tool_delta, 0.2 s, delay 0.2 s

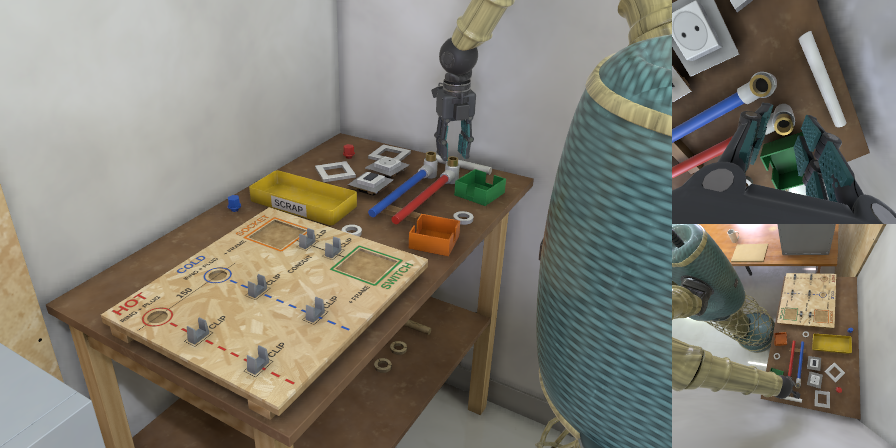R 266 653 1476, 1 100 1, 98 -1 19, 41. Base. Camera 739, -2 50 87, 100 3 0

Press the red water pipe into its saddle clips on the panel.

R499499522 B500500500
